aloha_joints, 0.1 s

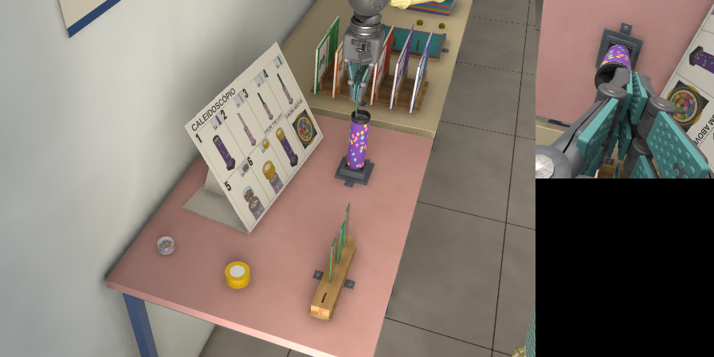R joints 149 64 45 113 -66 -91 -47, 612 -399 250, 0 0 -100, 100 -6 0, 2. Torso joints 492. Camera 460 725 964, 24 -71 -66, -95 -31 -1
[2.598, 1.122, 0.782, 1.978, -1.147, -1.587, -0.819, 0.01, 0.492]

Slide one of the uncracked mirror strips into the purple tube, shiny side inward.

[2.574, 1.135, 0.759, 2.006, -1.181, -1.543, -0.808, 0.00, 0.492]
